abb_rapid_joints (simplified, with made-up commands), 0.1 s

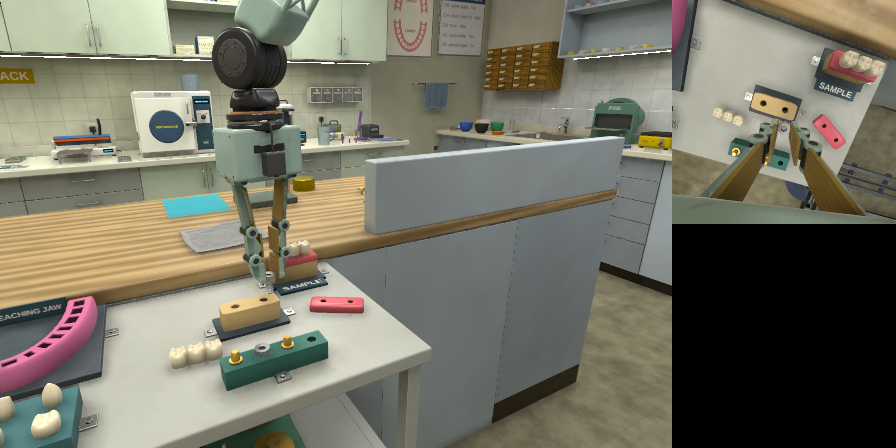R joints -39 39 104 0 37 -151, 622 472 120, -1 -1 -100, 17 -99 1, 22. Torso joints 165. Camera -17 657 408, 85 -43 -31, -45 -89 -1
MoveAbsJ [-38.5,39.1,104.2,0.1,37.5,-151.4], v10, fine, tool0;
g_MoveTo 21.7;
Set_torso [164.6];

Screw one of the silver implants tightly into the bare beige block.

MoveAbsJ [-37.9,40.6,102.1,0.2,37.4,-165.2], v150, fine, tool0;
g_MoveTo 0.0;
